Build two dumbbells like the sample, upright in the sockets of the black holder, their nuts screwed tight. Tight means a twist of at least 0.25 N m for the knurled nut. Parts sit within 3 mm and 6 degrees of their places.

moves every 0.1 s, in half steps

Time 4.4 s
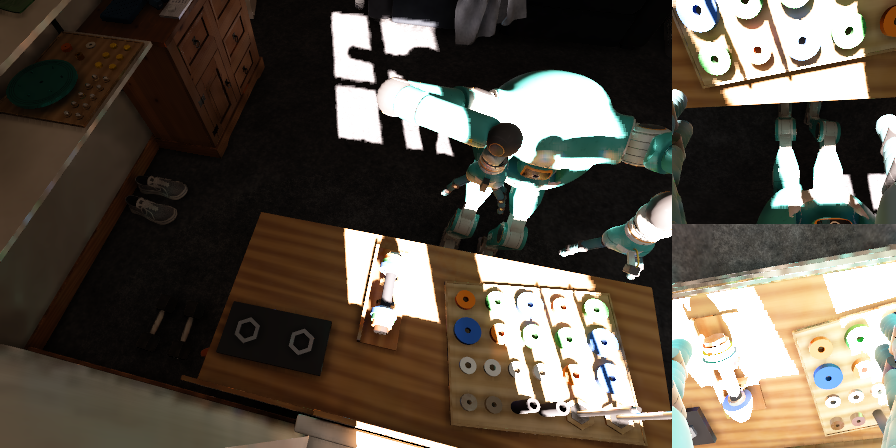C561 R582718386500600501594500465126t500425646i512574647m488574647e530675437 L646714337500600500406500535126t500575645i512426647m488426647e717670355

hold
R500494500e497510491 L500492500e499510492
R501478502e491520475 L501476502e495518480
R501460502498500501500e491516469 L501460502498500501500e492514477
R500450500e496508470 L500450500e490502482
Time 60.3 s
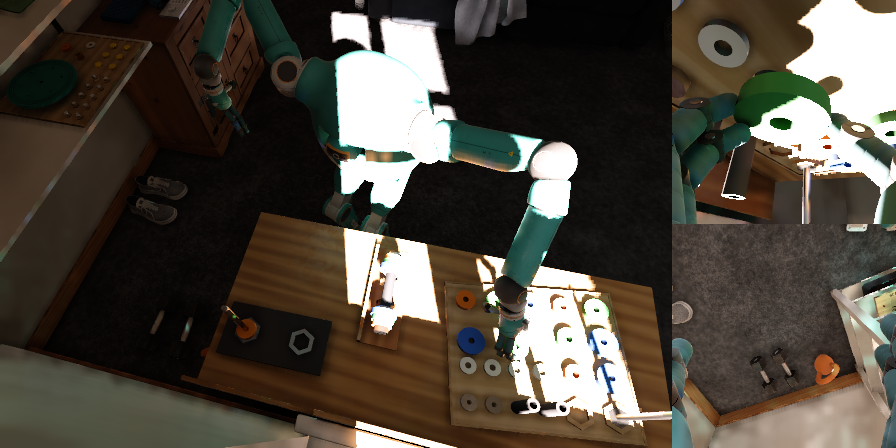C561 R395747490500600501582500443126t500425646i512574647m488574647e423661553 L606767299528588462573506568053t500536645i512462647m488469646e608668376

L402466462498522501500
L402466462498524501500
L401468465498524501500
L400468467498524501500
L399468472498524501500
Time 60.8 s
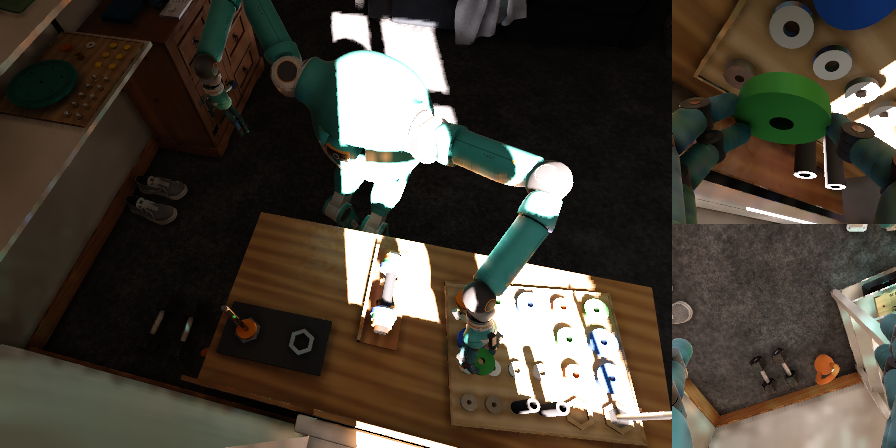C561 R395747490500600501582500443126t500425646i512574647m488574647e423661553 L578759289519588456586507550053t500536645i512462647m488468646e609680370

L398466474500524500500
L397466477500524500500
L397466479498524501500
L396466481498524501500
L395466486497524499500
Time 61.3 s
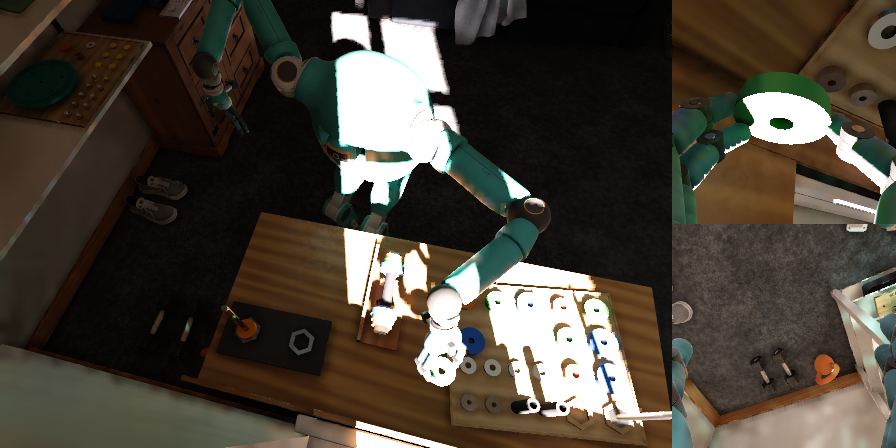C561 R395747490500600501582500443126t500425646i512574647m488574647e423661553 L551750283509588453595507530053t500536645i512462647m488469646e602700359

L393466491498524501500
L395466496498524501500
L396464500498524501500
L396464505498524501500
L395466509498524501500
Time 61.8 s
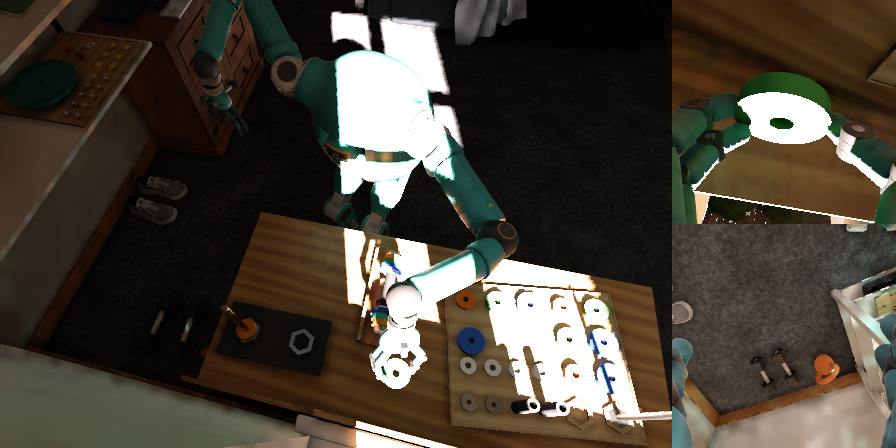C561 R395747490500600501582500443126t500425646i512574647m488574647e423661553 L522741282498587451599507508053t500536645i512462647m488468646e584708349

L396466513498524501500e430498476
L398466517500524500500
L397464521500524500500
L399466525498524501500
L399466527498524501500
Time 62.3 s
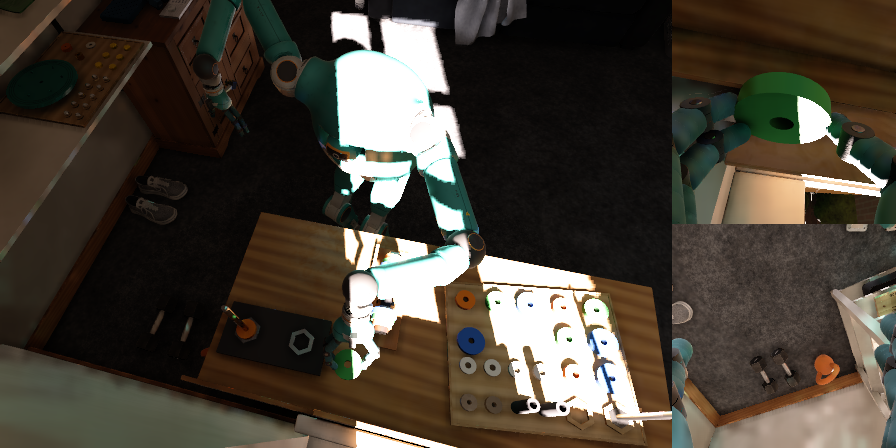C561 R395747490500600501582500443126t500425646i512574647m488574647e423661553 L493732286487587452599507485053t500536645i512462647m488468646e564707344

L400466531498524501500
L402466534498524501500
L403466538500524500500
L404466540500524500500
L403466542498524501500
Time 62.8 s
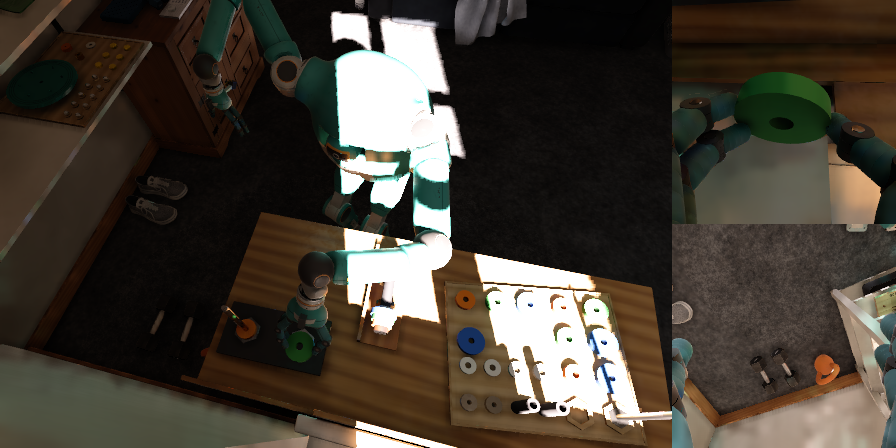C561 R395747490500600501582500443126t500425646i512574647m488574647e423661553 L466724296477587456593506463053t500536645i512462647m488468646e544704343

L403466544499524503500
L406466547501524502500
L407468549500520500500
L409468549498518501500
L409468549498514501500
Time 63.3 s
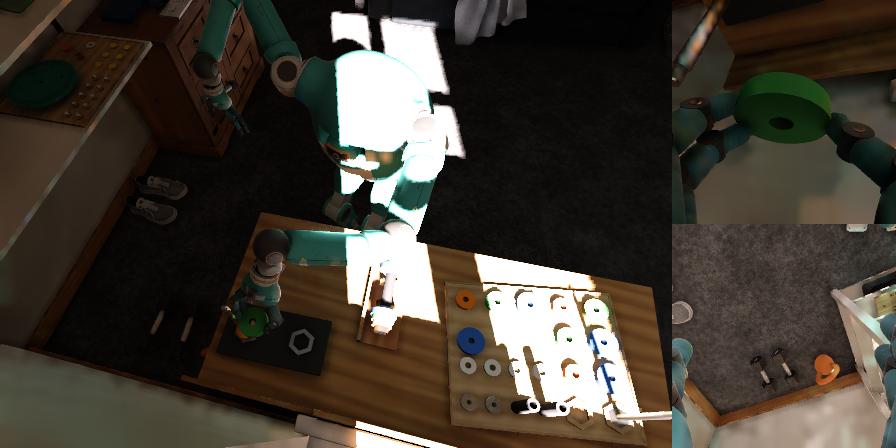C561 R395747490500600501582500443126t500425646i512574647m488574647e423661553 L439715308468587462583506445053t500536645i512462647m488468646e523697349

L408468547500510500500
L418472544500506500500
L440478534
L465484521
hold
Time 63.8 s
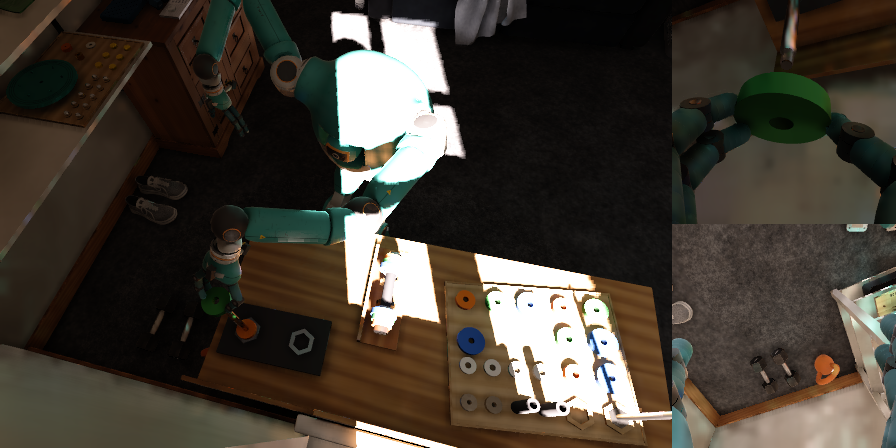C561 R395747490500600501582500443126t500425646i512574647m488574647e423661553 L420709318466587463580506441053t500536645i512462647m488468646e505690359

L498498501
L500498500
hold
hold
L504516501499500503500
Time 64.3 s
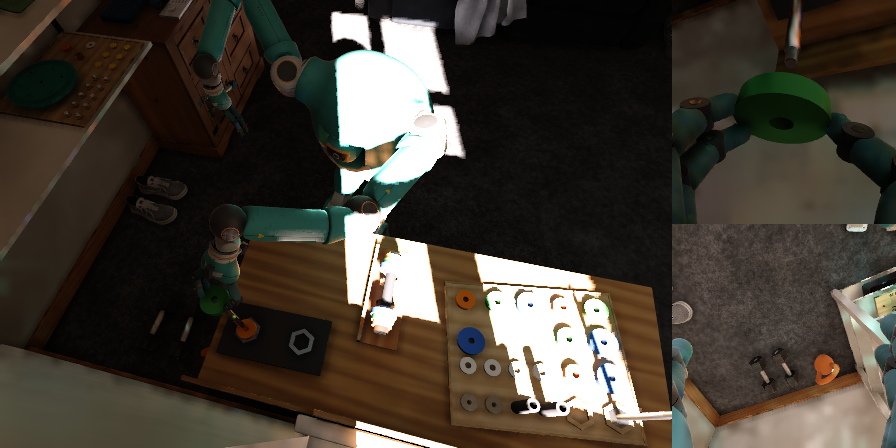C561 R395747490500600501582500443126t500425646i512574647m488574647e423661553 L420709318466586463580506441053t500536645i512462647m488468646e505690359

L504536501e519524483
L504544501501500504500
L503536501
L503530501501500502500
L501524502501500502500
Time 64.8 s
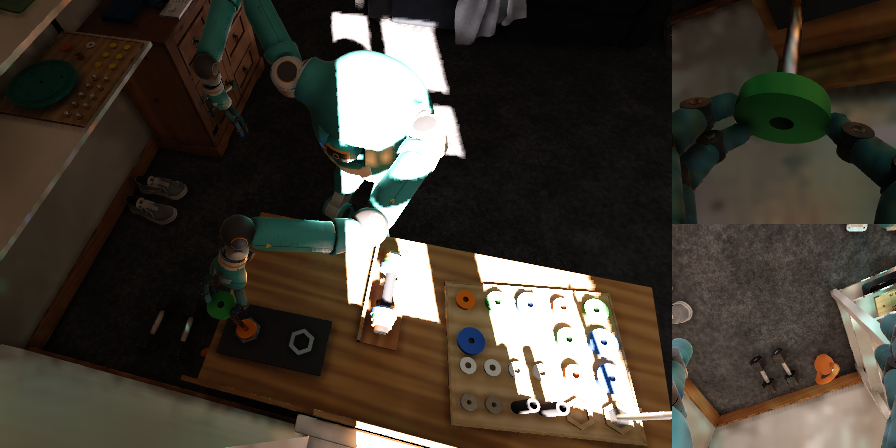C561 R395747490500600501582500443126t500425646i512574647m488574647e423661554 L421720318464586463580509441053t500536645i512462647m488468646e509697355

L501526502
L502532499
L502542499
L500552500
L501572502
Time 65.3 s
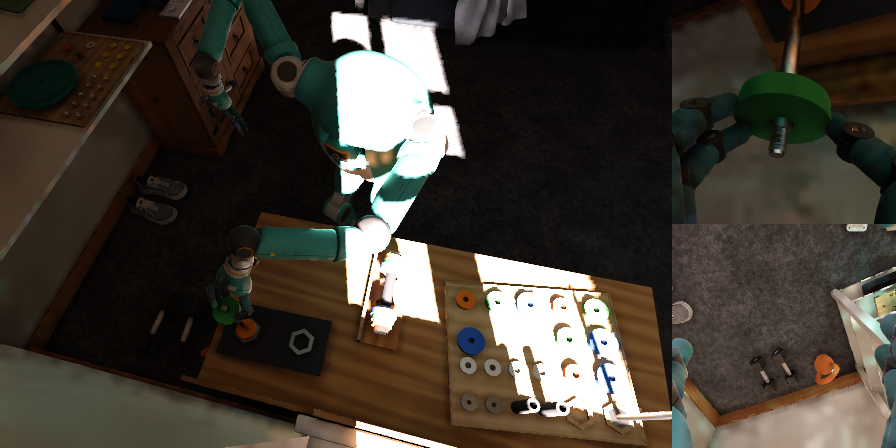C561 R395747490500600501582500443126t500425646i512574647m488574647e423661554 L421732318463586463580509441053t500536645i512462647m488468646e511704354

L501590502
L501600502
L501600502
L501600502
L501596502
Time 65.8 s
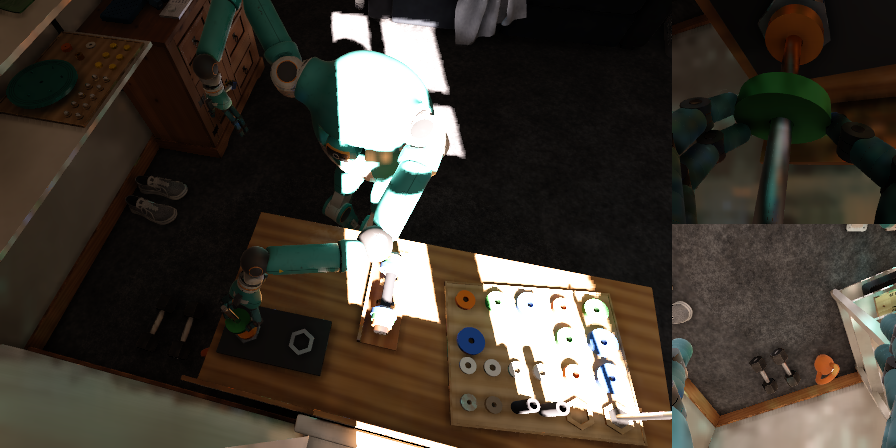C561 R395747490500600501582500443126t500425646i512574647m488574647e423661554 L421760318464586463580509441053t500536645i512462647m488468646e514719355

L501592502
L501580502
L501556502e505520507
L503530501
L503510501
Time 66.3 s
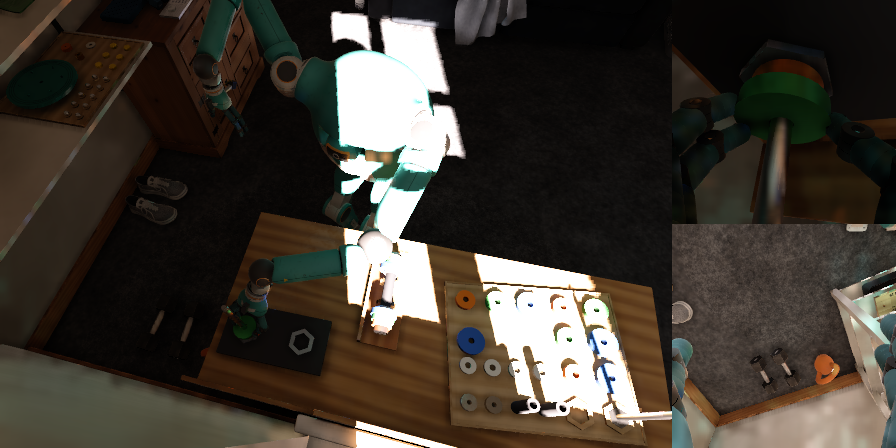C561 R395747490500600501582500443126t500425646i512574647m488574647e423661554 L421776318463585463580509441053t500536645i512462647m488468646e515727357

L501502502
hold
Lt500475494i500525494m500516495
L501498502
L501500502
L501502502
L501504502
L500498500
hold
L500498500
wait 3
L500500500t500478495i500521495m500514496
Lt500491499i500509499m500506499
Lt500501500i500499500m500499500
Lt500502500i500498500m500498500
Lt500503500i500497500m500496500
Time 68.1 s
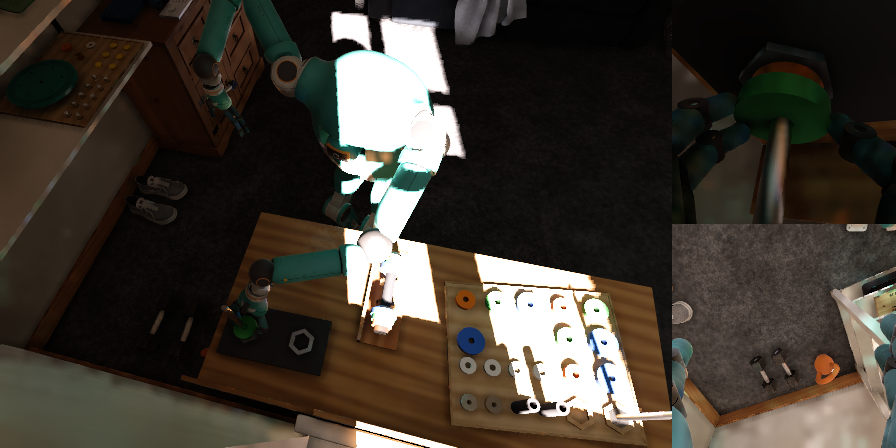C561 R395747490500600501582500443126t500425646i512574647m488574647e423661553 L421777318463586463580509441057t500538645i512460647m488468646e514728358

Lt500503500i500497500m500495500
Lt500509500i500491500m500487500
Lt500507500i500494500
Li500497500m500492500
hold
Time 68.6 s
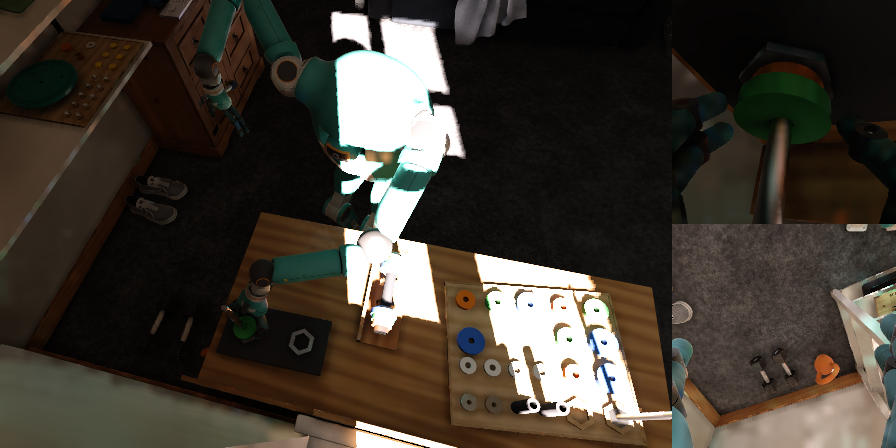C561 R395747490500600501582500443126t500425646i512574647m488574647e423661553 L421777318463586463580509441075t500547645i512453647m488455646e514728358

Li500501500
hold
L501498502
L510486509
L523472517
L550458521501496502500
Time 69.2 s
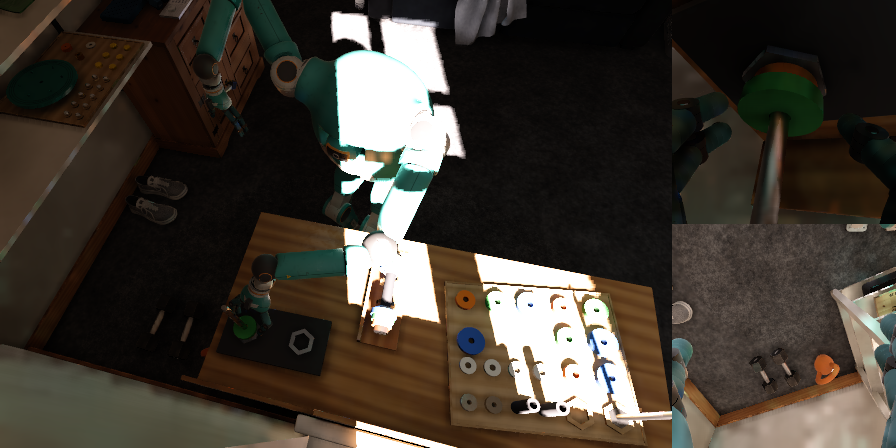C561 R395747490501600501582500443126t500425646i512574647m488574647e423661553 L424772321463585463580509441075t500547645i512454647m488454646e518727356

L574454519504492501500
L590464498508486499500
L600480476511478500500
L602494458515472501500
L599502449517468500500
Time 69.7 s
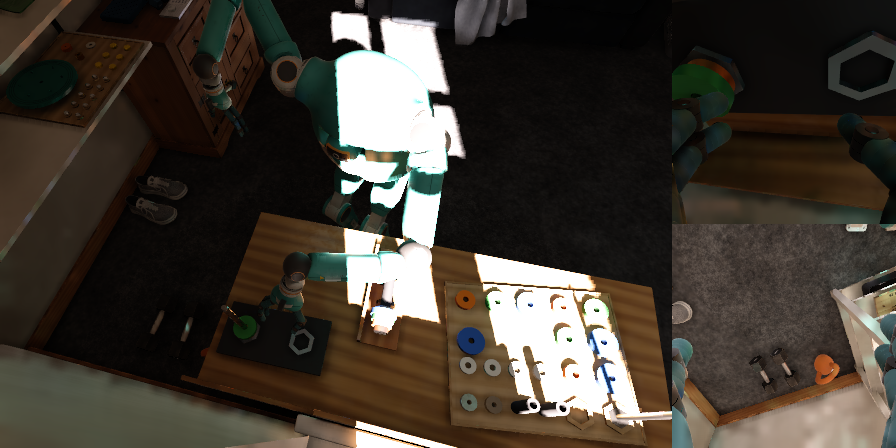C561 R395747490501600500582500443126t500425646i512574647m488574647e423661554 L447766318468588464588514455075t500547645i512454647m488454646e539727348

L597508445516466499500
L598510447515466499500
L600510448515466499500
L599508451516466499500e560488496
L601508454515466499500
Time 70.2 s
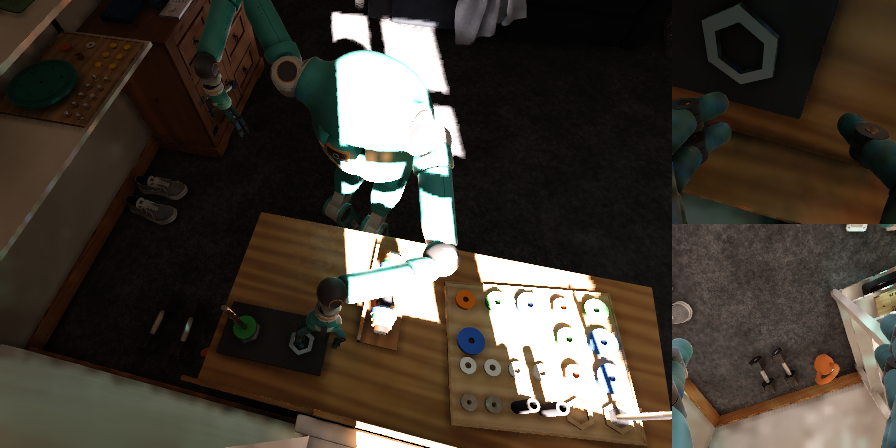C561 R395747490500600500582500443126t500425646i512574647m488574647e423661554 L477768303480593470598518492075t500547645i512454647m488454646e556726347

L602510458515466499500
L605510461515464499500
L604510464515466499500
L608510469515466499500
L607510473515466499500
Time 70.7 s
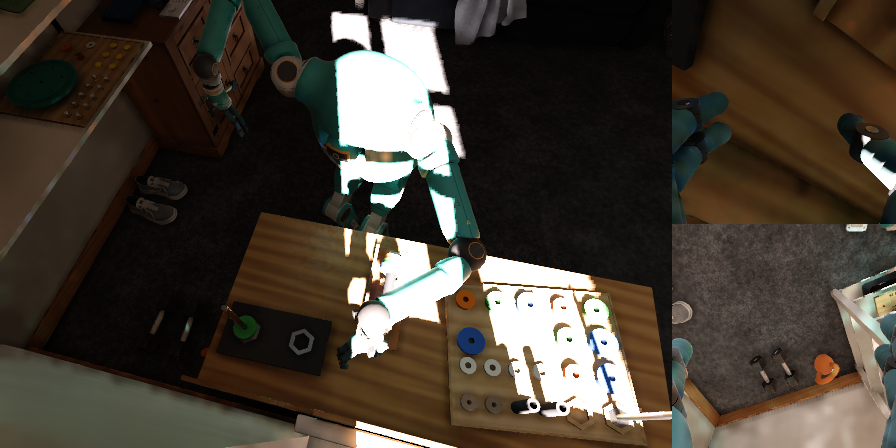C561 R395747490500600500582500443126t500425646i512574647m488574647e423661554 L507771293489597478595517526075t500547645i512454647m488454646e573724348

L608508477512466498500
L610510481512466498500
L611510485514464497500
L611510489514464497500
L612510493514466497500e548476517
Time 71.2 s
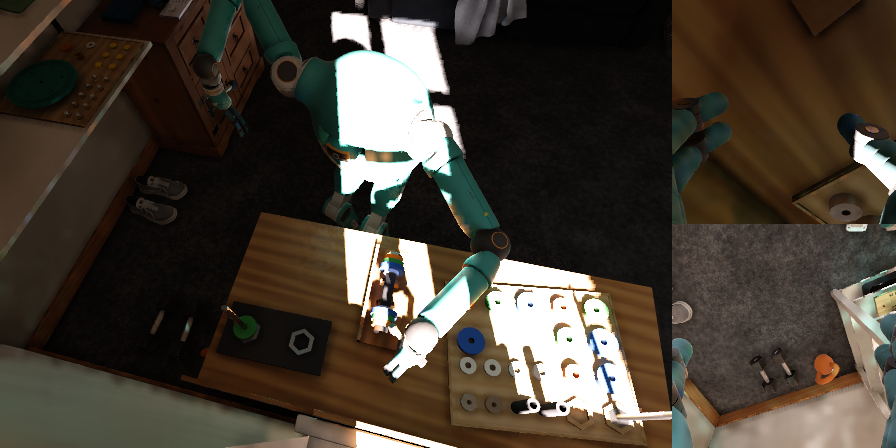C561 R395747490500600500582500443126t500425646i512574647m488574647e423661554 L537774289496599488581511558075t500547645i512454647m488454646e587721352

L613510495514466497500
L611508497512466498500
L613510501512468498500
L611510502509474497500
L609510502508482497500
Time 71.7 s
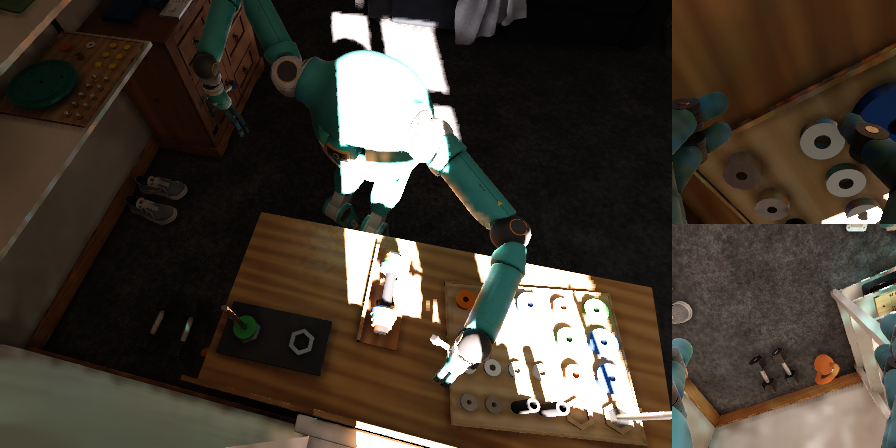C561 R395747490501600500582500443126t500425646i512574647m488574647e423661554 L568776289500600498562502579075t500547645i512454647m488454646e599715358

L590506503504490499500
L566504502502494499500
L537502502
hold
hold
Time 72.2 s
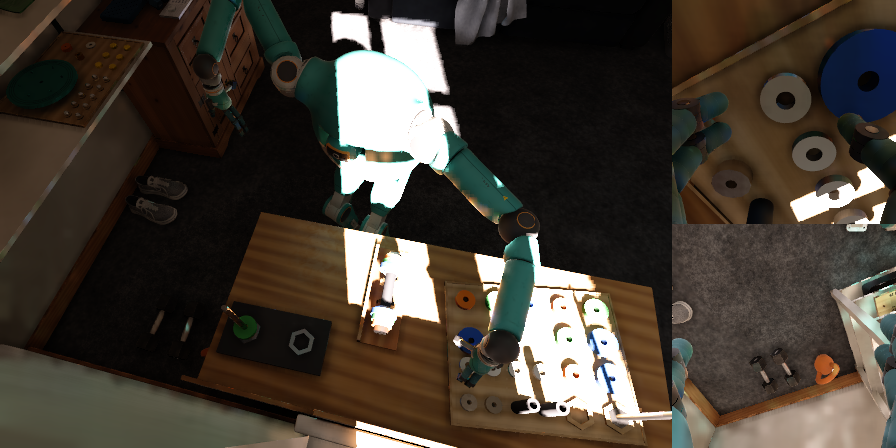C561 R395747490500600501582500443126t500425646i512574647m488574647e423661554 L580777290500600499559501581075t500547645i512454647m488454646e604713361

hold
L498502501500480500500t500495501i500506500m500506501
L498502501500454500500i500511500
L500502500499426498500t500495500i500505500m500505500
L500502500501404497500t500496500i500505500m500505500
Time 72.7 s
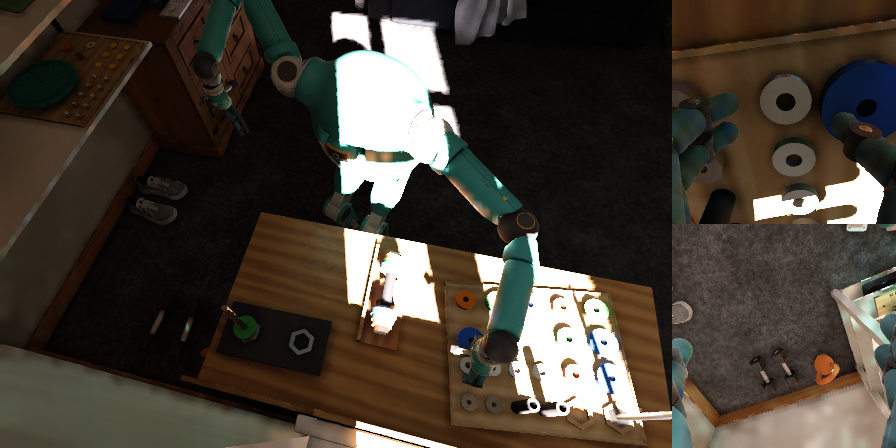C561 R395747490500600501582500443126t500425646i512574647m488574647e423661553 L580778290501600499520501598064t500542646i512461647m488460647e603713361

L500500500502396499500t500495500i500503500m500505500
L500500500500396500500t500499500i500501500m500501500
L500500500500416500500t500493499i500506499m500505499e500496500
L501500502500440500500t500498500i500501500m500502500
L500498500500468500500t500491499i500506499m500507499
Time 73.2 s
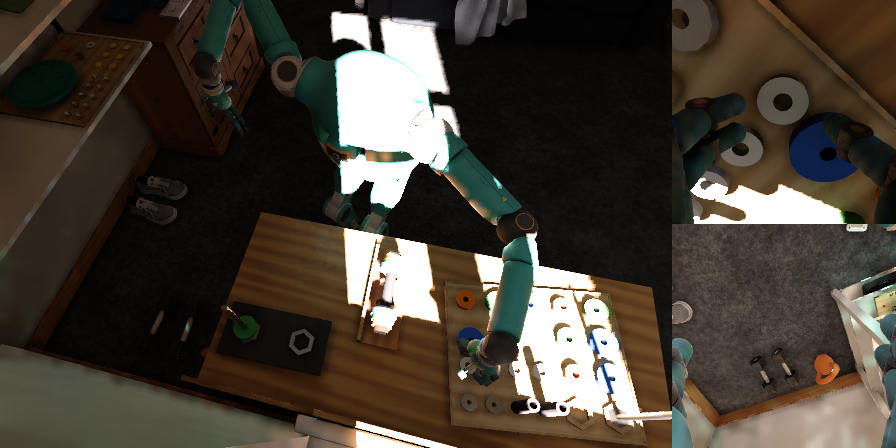C561 R395747490500600501582500443126t500425646i512574647m488574647e423661554 L580778290500600500447500585053t500536645i512466646m488465646e603714360

L500500500500490500500t500501500i500499500m500499500
hold
hold
L502508499
L502520499
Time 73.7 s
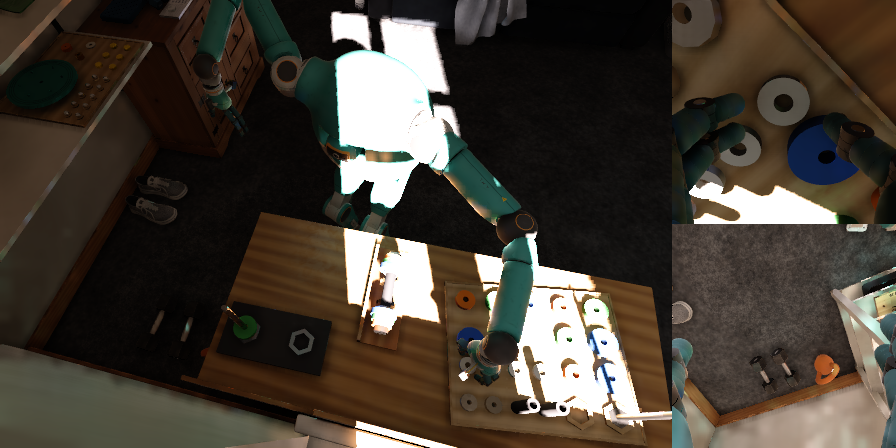C561 R395747490500600501582500443126t500425646i512574647m488574647e423661553 L580779290500600500446500584054t500536645i512465646m488464646e603714360

L502532499
L500536500
L500532500498500501500
L500522500
L500512500
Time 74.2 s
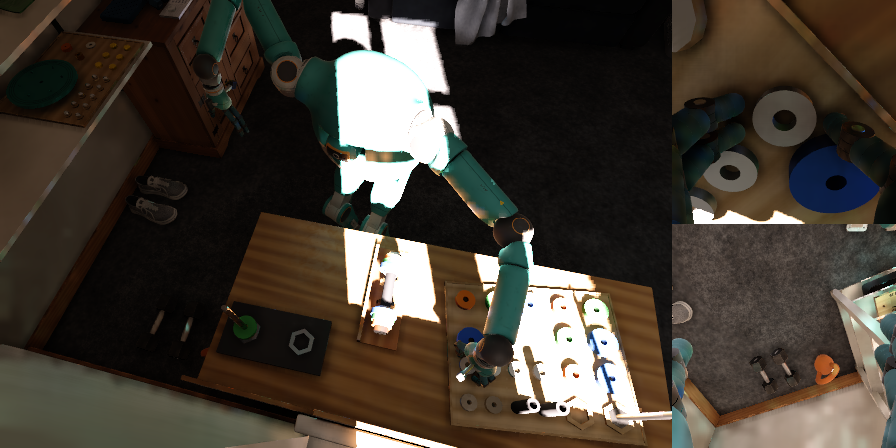C561 R395747490500600501582500443126t500425646i512574647m488574647e423661553 L580786290500600500446500584054t500536645i512465646m488464646e602718361

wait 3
L500500500
L500504500
L500506500
L500506500
L500500500
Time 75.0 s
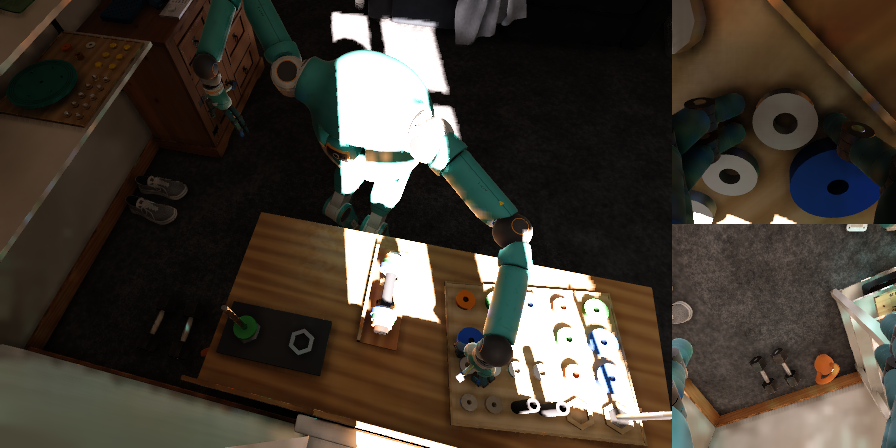C561 R395747490500600501582500443126t500425646i512574647m488574647e423661553 L580787290500600499446501584054t500536645i512465646m488464646e602719361

hold
Li500499500
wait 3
L500502500
hold
hold
Lt500495500i500504500m500505500
hold
Lt500495500i500505500
Lt500495500i500504500m500505500
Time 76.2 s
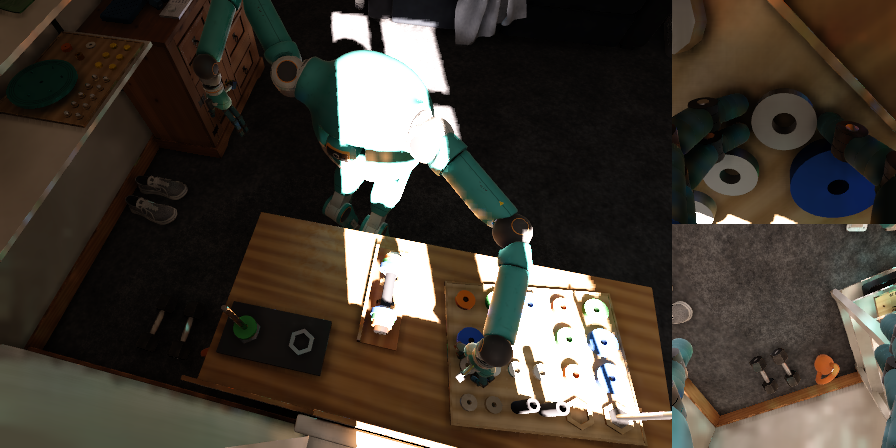C561 R395747490500600501582500443126t500425646i512574647m488574647e423661553 L580787289500600499446501584046t500532645i512468646m488468646e602719361

Lt500495500i500504500
Lt500495500i500504500m500504500
Lt500495500i500504500m500504500
Lt500501500i500504500m500500501
Lt500499500i500500501
Lt500493498i500504499m500505499
Lt500486496i500507498m500509498
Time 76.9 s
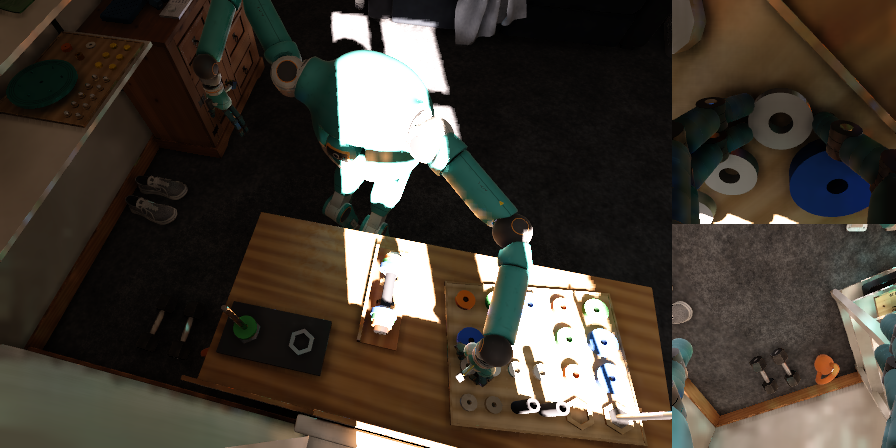C561 R395747490500600501582500443126t500425646i512574647m488574647e423661553 L580787290500600500446501584039t500528646i512472647m488471647e602719361

Lt500483495i500511497m500512497
Lt500485495
Li500512497m500513497
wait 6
L500494500
L500482500
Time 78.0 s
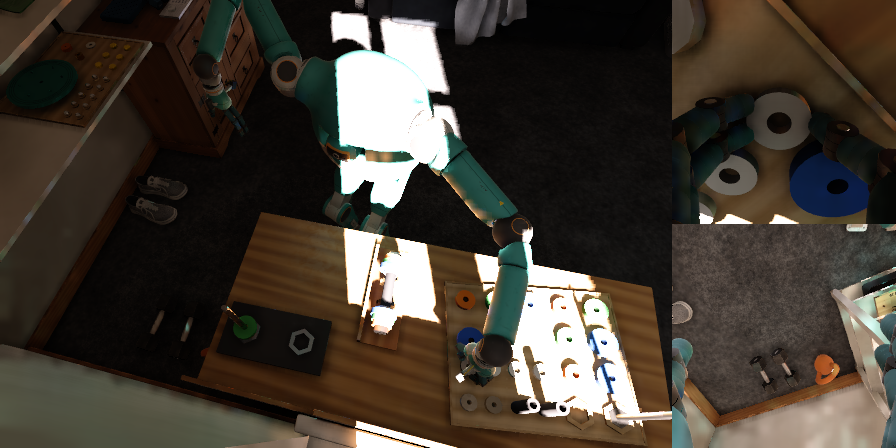C561 R395747490500600501582500443126t500425646i512574647m488574647e423661553 L580787290500600500446500584036t500525645i512472646m488472646e602719361

L501464502500502500500
L502452506500504500500
L505458513500508500500t500488497i500511498m500510498
L508484523502510499500t500490498i500509498m500509498
L514504540502512499500
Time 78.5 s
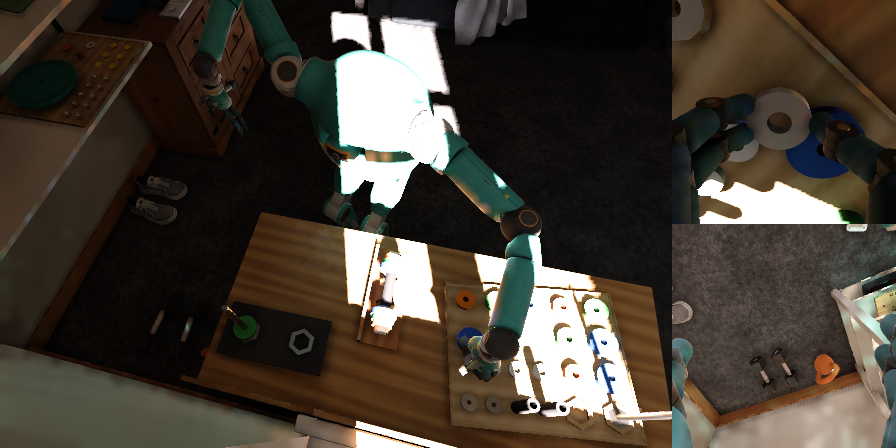C561 R395747490500600501582500443126t500425646i512574647m488574647e423661554 L581778293501600500451500587036t500526645i512472646m488472646e606712363

L520512559500516500500m500508498
L522510564501516502500
L517502554501512502500t500489497m500509498
L509496533t500488496i500510498
L505498513t500489497i500508498m500508498
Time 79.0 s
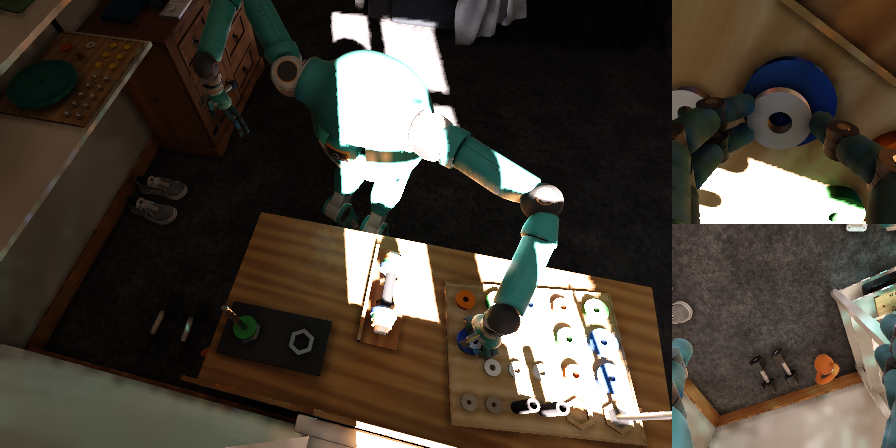C561 R395747490500600500582500443126t500425646i512574647m488574647e423661554 L585780306500600499461501592036t500526646i512472646m488472646e616700372

hold
hold
L500500500
L497504503
L493510505
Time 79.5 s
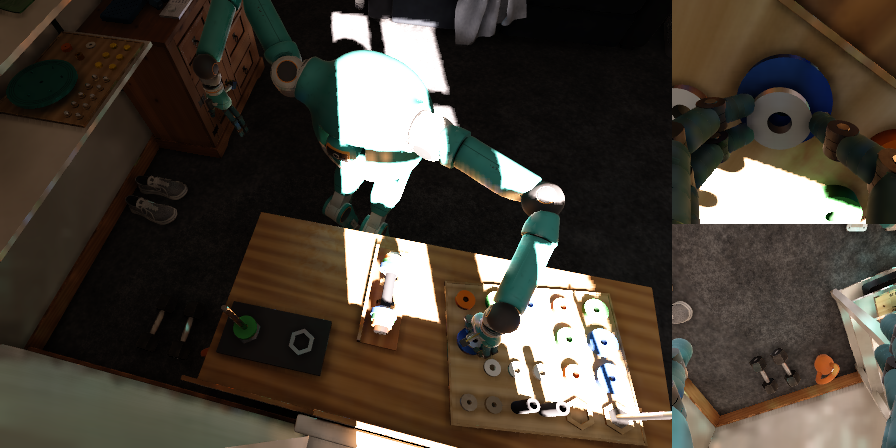C561 R395747490500600501582500443126t500425646i512574647m488574647e423661553 L585780307500600500461500592036t500526645i512472646m488472646e616700372

L493516505499502498500
L497518503
L498514501
L500506500
hold
Lt500488497i500510498m500510498
Lt500487496i500511498m500511498
Lt500493498i500506499m500506499
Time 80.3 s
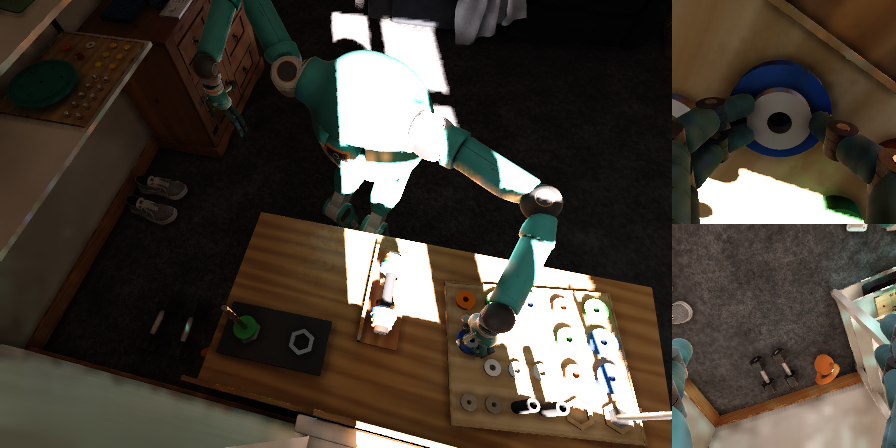C561 R395747490500600501582500443126t500425646i512574647m488574647e423661553 L584783307501600500462501592036t500526645i512472646m488472646e616703372

Lt500501500i500499500m500499500
Lt500502500i500498500m500498500
Lt500502500i500497500m500497500
Lt500503500i500496500m500496500
Lt500510500i500492500m500492500
Lt500521500i500481500m500482500
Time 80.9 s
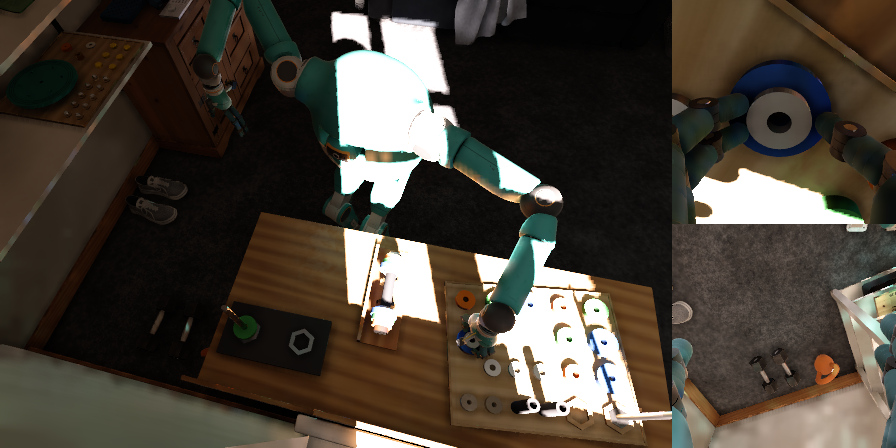C561 R395747490500600501582500443126t500425646i512574647m488574647e423661553 L584783307501600500462501592051t500534646i512466646m488466646e616703372

Lt500527499i500472499m500472499
Lt500517499i500472498m500473498
Lt500506500i500491499m500490499
Li500503500m500503500
L500500500i500507501m500507501
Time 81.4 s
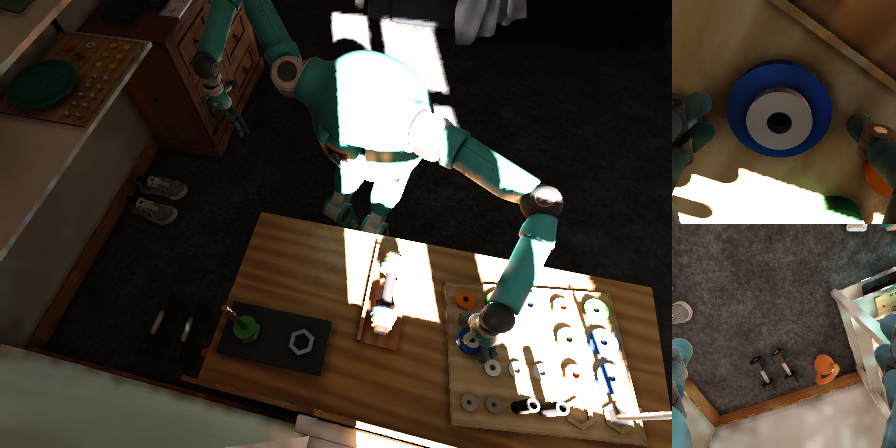C561 R395747490500600501582500443126t500425646i512574647m488574647e423661553 L584783308501600500462501592092t500553646i512444646m488444646e616703372

Li500505501m500506501
hold
L500490500499502498500
L500474500498510494500e494468496
L498468501495532485500
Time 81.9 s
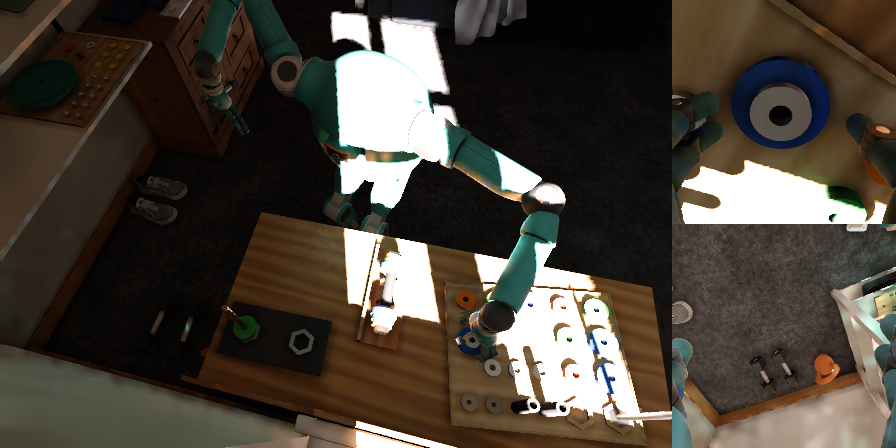C561 R396747490500600501582500443126t500425646i512574647m488574647e423661553 L585780307505600498468503595088t500553646i512448647m488448647e616700371

L496474501489564470500
L495484504487586456500
L494490508489592451500
L490496508493580456500
L487502507496558465500
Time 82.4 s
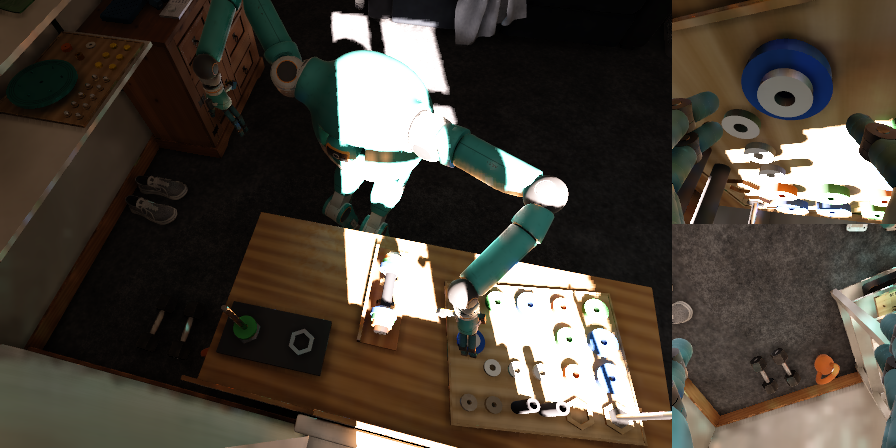C561 R395747490500600501582500443126t500425646i512574647m488574647e423661554 L584776308532592476538510592088t500553646i512448647m488448647e613691370

L491504503498536477500
hold
L498500501499502498500
hold
hold
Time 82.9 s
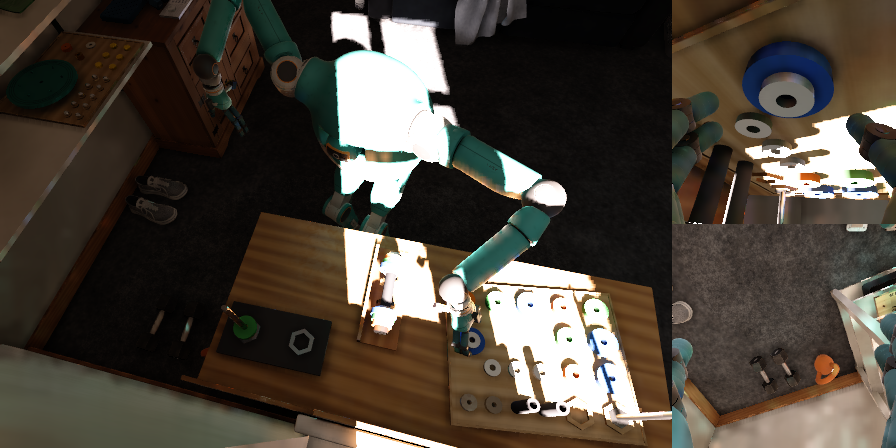C561 R395747490500600501582500443126t500425646i512574647m488574647e423661554 L582777309537588470554506584088t500553646i512448647m488448647e613694370

L505522496500500500500
L509544495
L511546494
L507536495
L503520497
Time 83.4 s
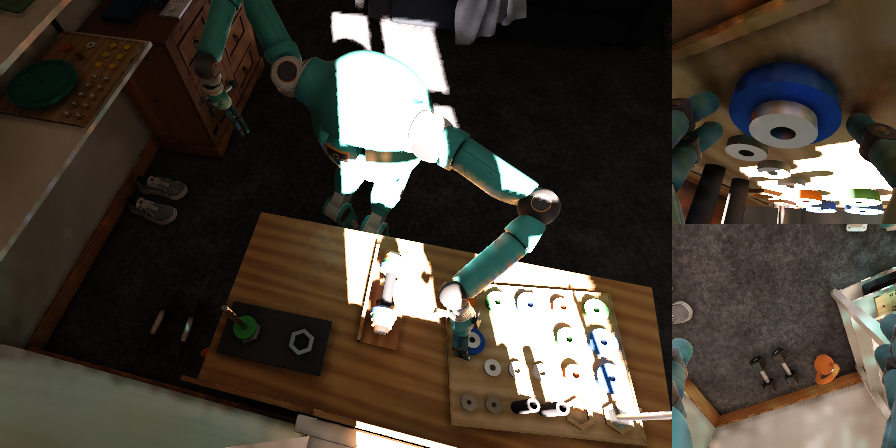C561 R395747490500600501582500443126t500425646i512574647m488574647e423661553 L584786307537588470554506584088t500553646i512448647m488448647e614703370

hold
hold
Lt500499500i500504500m500504500
Lt500491500i500512500m500512500
Lt500490500i500512500
Lt500490500i500511500m500511500
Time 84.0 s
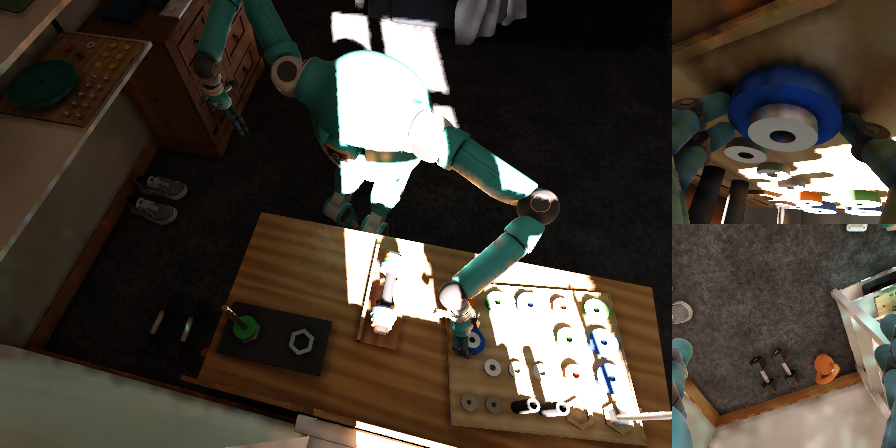C561 R395747490500600501582500443126t500425646i512574647m488574647e423661554 L584786307537588470554506584070t500546646i512457647m488458647e614704370

Lt500493500i500501500m500505500
Lt500506500i500501500m500501500
Lt500496500i500508499m500507499
Lt500485498i500516498m500514498
Lt500476496i500521497m500519496
Lm500516497
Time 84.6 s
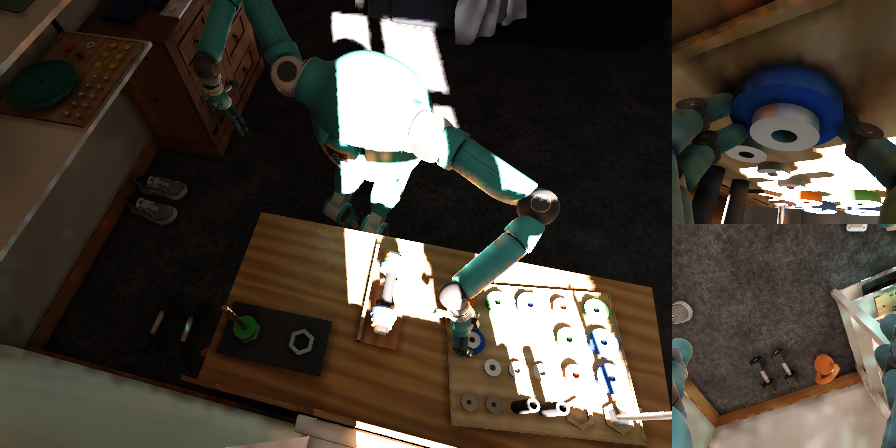C561 R395747490500600501582500443126t500425646i512574647m488574647e423661554 L584786307537588470554507584063t500544645i512460646m488466645e614704370

Lt500473494i500525495m500518497
Lt500473495
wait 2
L500498500
L500484500
L497466497
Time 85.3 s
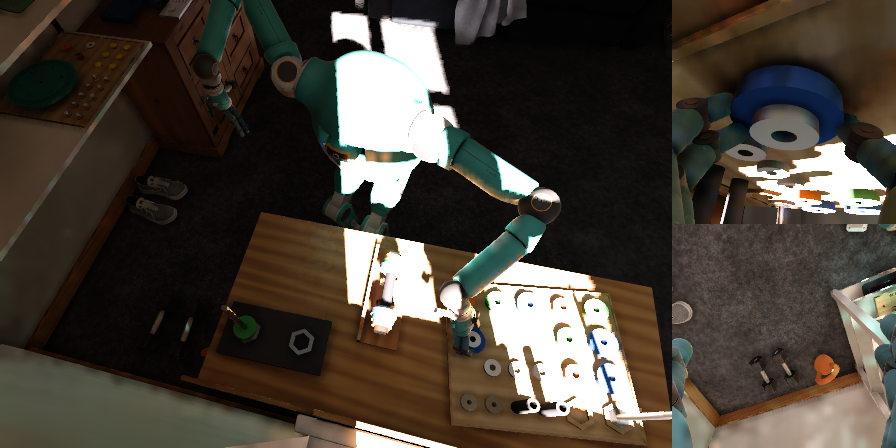C561 R396747490500600501582500443126t500425646i512574647m488574647e423661553 L585785307537588470554506584063t500543645i512460646m488466646e614703370

L478446486502502499500
L457434479502506499500
L434434468499510498500
L418442459499516498500
L408452456500522500500
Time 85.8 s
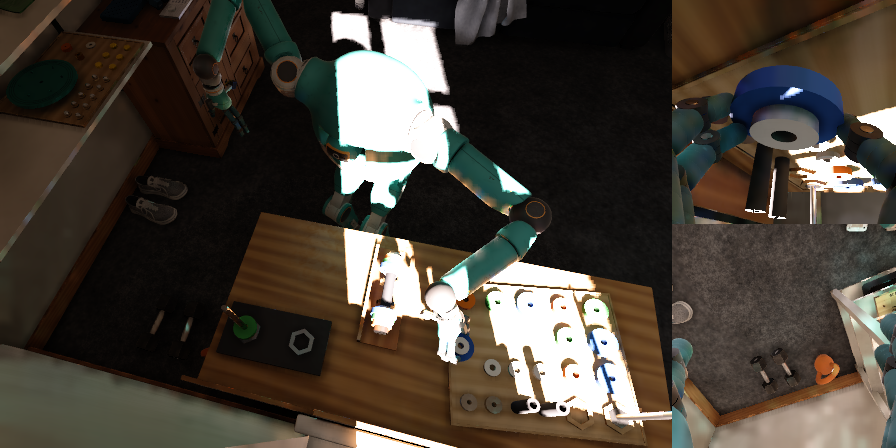C561 R395747490500600501582500443126t500425646i512574647m488574647e423661554 L569769299534588467562505579063t500543645i512460646m488466646e609706365

L406456455498526501500
L405458457498530501500
L403456458498532501500
L404458462498532501500
L403458464498532501500
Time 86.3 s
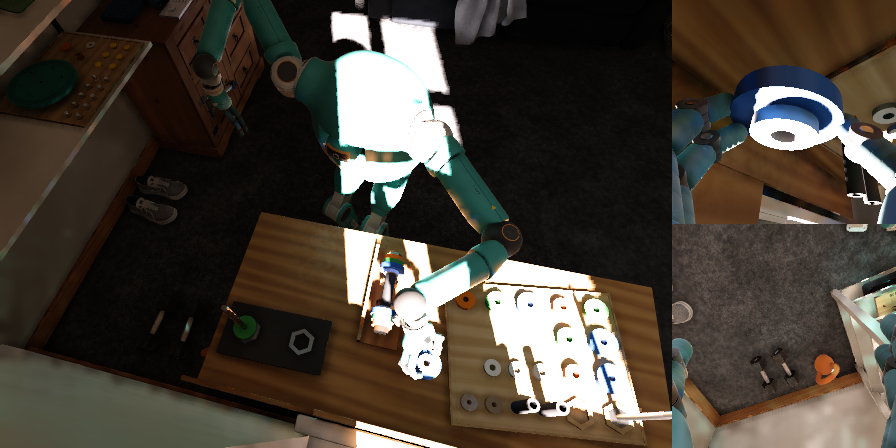C561 R395747490500600501582500443126t500425646i512574647m488574647e423661553 L542759288523588458581506558063t500543645i512460646m488466646e592715354

L400458469497532499500
L400456474497532499500
L399456478498532501500
L399454482498532501500
L397454489498532501500
